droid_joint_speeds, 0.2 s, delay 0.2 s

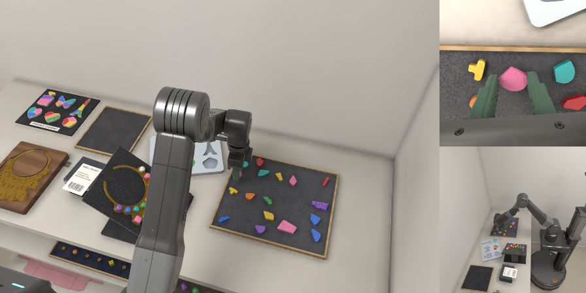R joints -2 54 73 0 54 -93, 641 -42 56, 0 0 -100, 100 9 0, 33. Torso joints 509. Base. Camera -178 -249 1084, 65 21 -73, 29 -96 -2

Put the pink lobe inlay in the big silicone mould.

[-0.47, 0.03, -0.05, -0.02, 0.03, -0.54, 0.73, 0.000, 0.000, 0.000, 0.00]
